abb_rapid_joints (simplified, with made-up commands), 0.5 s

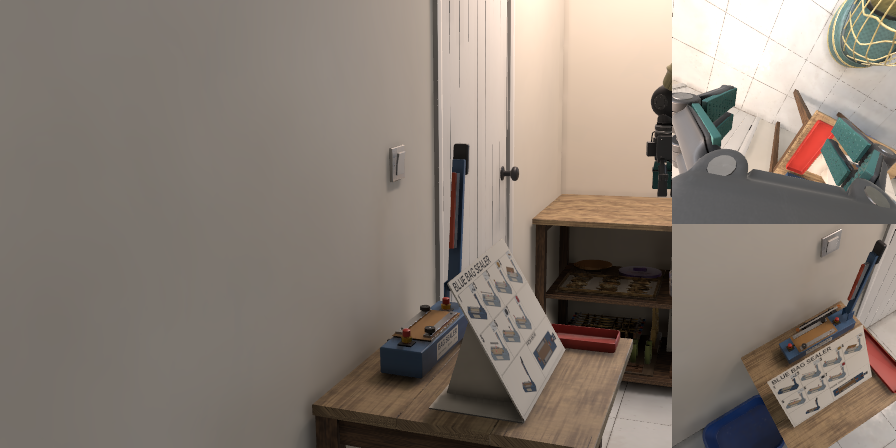R joints 157 18 -34 125 -2 -26 -37, 485 -551 334, 0 0 -100, 0 100 0, 112. Torso joints 756. Base. Camera 752 1666 691, 26 -95 -19, -97 -26 -3
MoveAbsJ [156.8,18.3,-34.3,124.7,-2.0,-26.2,-36.6], v10, fine, tool0;
g_MoveTo 111.9;
Set_torso [756.3];
Set_base [0.0,0.0,0.0];

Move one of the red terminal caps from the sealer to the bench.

MoveAbsJ [156.8,18.1,-34.2,124.6,-1.9,-26.3,-36.4], v300, fine, tool0;
Set_base [19.2,1.2,7.5];
